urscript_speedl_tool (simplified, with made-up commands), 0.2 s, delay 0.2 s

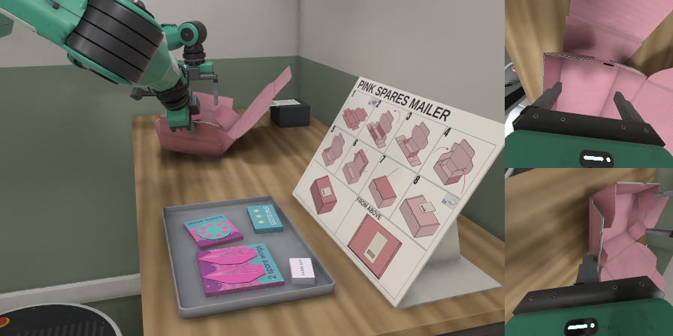R -158 323 1110, 15 76 64, -3 -64 77, 0. L -173 321 1407, 3 100 0, 100 -3 3, 102. Base. Camera 436, 0 36 93, 100 0 0

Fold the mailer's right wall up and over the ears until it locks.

right: speedl(in_tool([0.015, -0.016, 0.006, 0.00, 0.00, 0.03]), a=5)
right: rq_move(254)
left: speedl(in_tool([0.011, 0.001, -0.024, 0.00, 0.00, 0.00]), a=5)
left: rq_move(18)
set_base([0.000, 0.000, 0.00])
